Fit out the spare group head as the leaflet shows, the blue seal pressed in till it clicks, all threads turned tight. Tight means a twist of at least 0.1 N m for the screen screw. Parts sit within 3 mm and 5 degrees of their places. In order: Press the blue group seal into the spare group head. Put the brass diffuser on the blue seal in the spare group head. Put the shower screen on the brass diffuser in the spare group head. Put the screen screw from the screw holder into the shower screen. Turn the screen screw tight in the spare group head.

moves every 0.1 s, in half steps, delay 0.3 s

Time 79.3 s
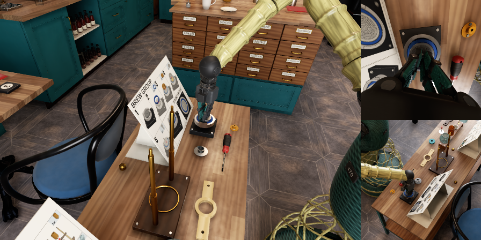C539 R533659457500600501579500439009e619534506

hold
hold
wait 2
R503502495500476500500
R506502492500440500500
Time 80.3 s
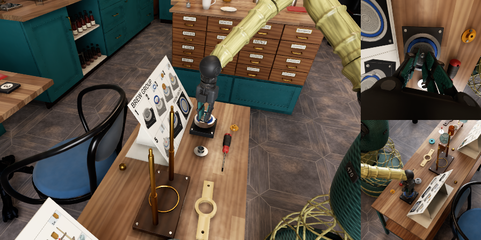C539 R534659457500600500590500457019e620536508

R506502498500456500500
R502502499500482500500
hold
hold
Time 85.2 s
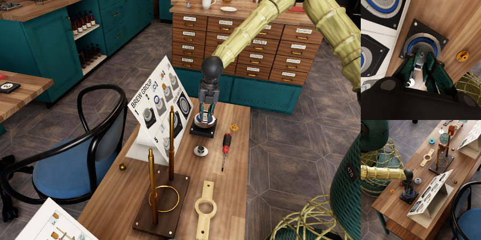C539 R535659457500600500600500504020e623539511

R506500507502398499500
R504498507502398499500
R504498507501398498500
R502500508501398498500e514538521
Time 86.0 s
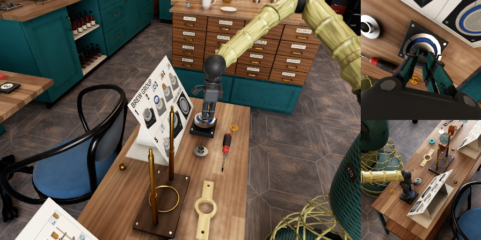C539 R538658459500600500497500600020e629552519

R493500506502398499500
R493500506500398500500
R492498502500400500500
R491498498502400499500
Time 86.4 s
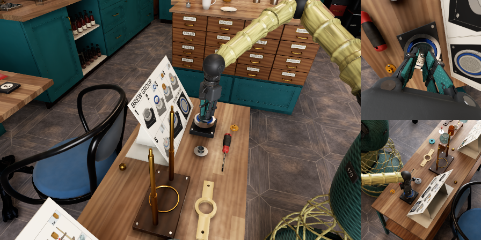C539 R537659461500600500428500570020e631557521

R491500498502398499500
R489502497502398499500
R491502496502398499500
R492502494500400500500
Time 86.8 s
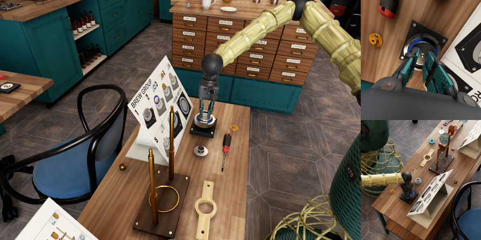C539 R535659462500600500400500501020e630559522

R494500493500414500500
R496500495500432500480e497512503
R499500496500458500500
R499500498500484500500
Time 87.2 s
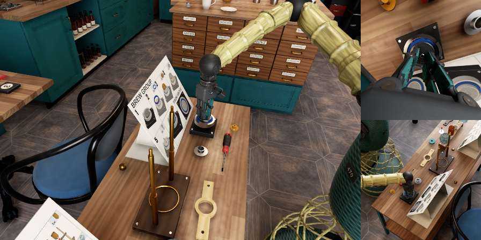C539 R533659461500600500428500431020e628560522

hold
hold
hold
R500502500501520502500
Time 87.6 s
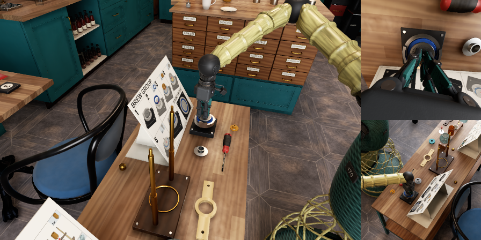C539 R532659460500600500455500411009e628562522

R502504501501542502500
R503504503500564500500
R505504505498580501500
R507504504498588501500
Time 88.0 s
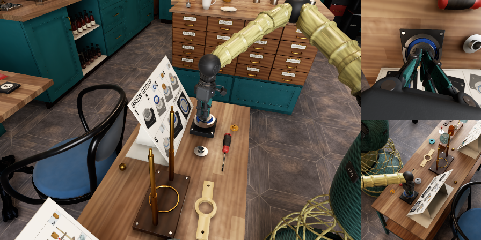C539 R533659461500600500446500416009e628562522

R507504504500590500500
R509504502500590500500
R508504500498590501500
R508504500498590501500
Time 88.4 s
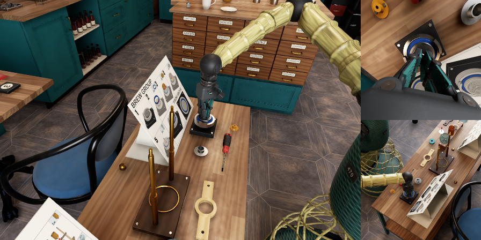C539 R534659462500600500408500460009e629560522

R510504497500590500500e502498499
R509504495499590498500
R509504495498590501500
R507504494498590501500
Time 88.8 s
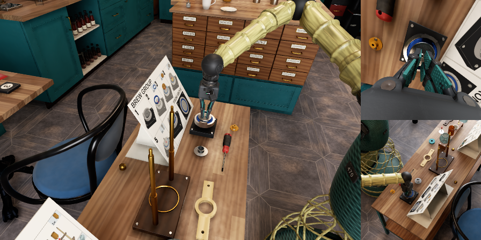C539 R535659462499600500403499526009e630558522

R506504492498588501500
R504504493500566500500
R503504495499544498500
R501504496498534499500
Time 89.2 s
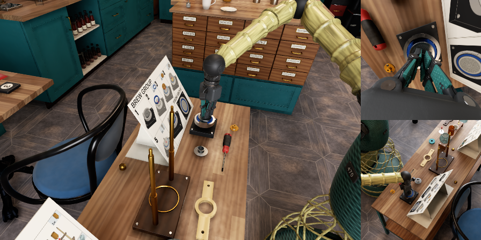C539 R537659461499600500440500580009e631557522

R501504496498530501500
R500500500500494500500
hold
hold
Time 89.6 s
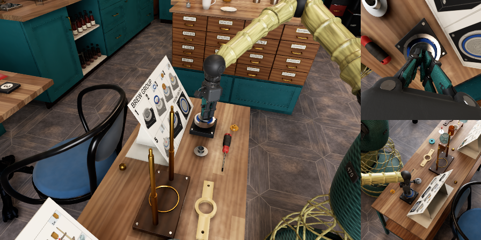C539 R537659460500600500469500595009e630555521

hold
hold
R501502498502518499500
R503504495502542499500
R502504493500566500500
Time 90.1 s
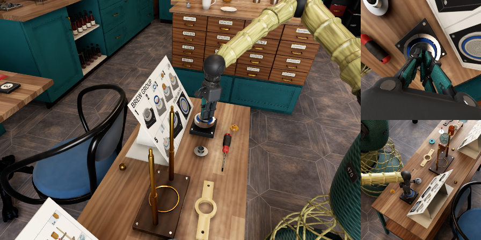C539 R537659460500600500464500593009e630555521

R500500500500490500500
hold
hold
hold
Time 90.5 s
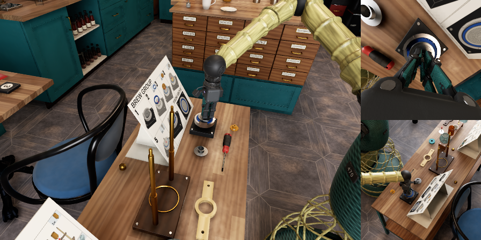C539 R538659460500600501491499600009e629553520

hold
R499502498500512500500
R501504496500528500500
R500504494500550500500
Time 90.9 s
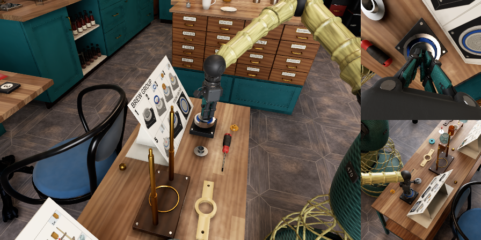C539 R538659460500600500473500596009e630554520

R500504494498568501500
R500504492498576501500
R498504492500574500500
R498504494500558500500
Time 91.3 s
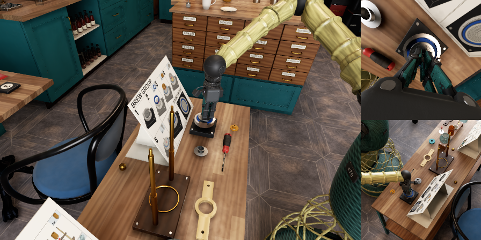C539 R538659460500600501493499600009e629553520

R499504496500538500500e496500499
R499504498500518500500
hold
R500504500500502500500
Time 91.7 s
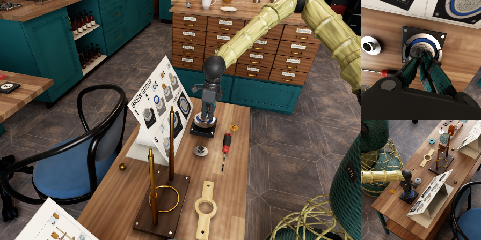C539 R537659458500600500542500591009e628550518

hold
R500504500500504500500
R499504498500516500500
R497506497500530500500
